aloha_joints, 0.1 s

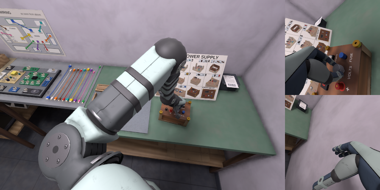R joints 166 -1 -85 100 -79 -37 -11, 332 -454 549, 0 0 -100, 100 0 0, 81, tips 13 -10 103, 18 89 104, 3 90 105, -11 90 102. L joints 113 -3 -7 100 -15 25 -12, 546 187 104, 2 1 -100, -97 23 -2, 8, tips 14 -24 105, 13 -51 105, 5 -38 53, -9 -36 47. Torso joints 837. Base. Head 43 52. Camera 109 50 763, 45 42 -79, 69 -73 0
[1.967, -0.058, -0.129, 1.739, -0.263, 0.428, -0.212, 0.10, 0.014, -0.024, 0.105, 0.013, -0.051, 0.105, 0.005, -0.038, 0.053, -0.009, -0.036, 0.047, 2.892, -0.023, -1.488, 1.742, -1.374, -0.652, -0.185, 1.00, 0.013, -0.010, 0.103, 0.018, 0.089, 0.104, 0.003, 0.090, 0.105, -0.011, 0.090, 0.102, 0.837, 0.000, 0.000, 0.000, 0.757, 0.906]

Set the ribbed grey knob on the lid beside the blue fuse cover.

[1.952, -0.057, -0.129, 1.728, -0.261, 0.432, -0.212, 0.00, 0.016, -0.038, 0.100, 0.015, -0.037, 0.101, 0.005, -0.038, 0.053, -0.009, -0.036, 0.047, 2.892, -0.022, -1.488, 1.742, -1.374, -0.652, -0.185, 1.00, 0.013, -0.010, 0.103, 0.018, 0.089, 0.104, 0.003, 0.090, 0.105, -0.011, 0.090, 0.102, 0.837, 0.000, 0.000, 0.000, 0.756, 0.906]
